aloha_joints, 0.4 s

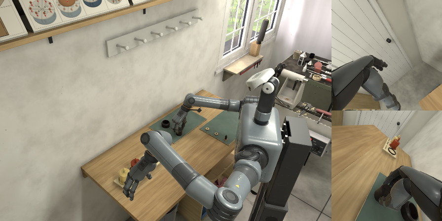R joints -6 53 2 105 80 -70 -51, 469 -387 932, 1 -2 -100, 56 83 -1, 34, tips 18 21 123, 26 72 125, 6 72 123, -14 43 57. L joints 76 96 -59 113 -108 97 -92, 507 339 1230, 0 -1 -100, -56 -83 0, 96, tips 17 13 122, 29 -106 123, 6 -107 125, -18 -107 121. Torso joints 774. Camera 236 1042 2169, 18 -78 -60, -97 -24 2
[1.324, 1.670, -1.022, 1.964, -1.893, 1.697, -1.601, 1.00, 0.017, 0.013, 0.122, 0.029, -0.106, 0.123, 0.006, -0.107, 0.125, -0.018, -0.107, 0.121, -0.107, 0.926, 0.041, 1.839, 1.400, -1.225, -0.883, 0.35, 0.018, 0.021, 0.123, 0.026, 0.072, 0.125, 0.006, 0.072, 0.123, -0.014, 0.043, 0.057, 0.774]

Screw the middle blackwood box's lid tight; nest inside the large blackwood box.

[1.325, 1.676, -1.020, 1.970, -1.890, 1.698, -1.600, 1.00, 0.017, 0.013, 0.122, 0.029, -0.106, 0.123, 0.006, -0.107, 0.125, -0.018, -0.107, 0.121, 0.210, 0.972, -0.143, 1.545, 1.632, -1.633, -1.546, 0.20, 0.023, 0.057, 0.110, 0.024, 0.052, 0.119, 0.006, 0.055, 0.118, -0.014, 0.043, 0.057, 0.773]
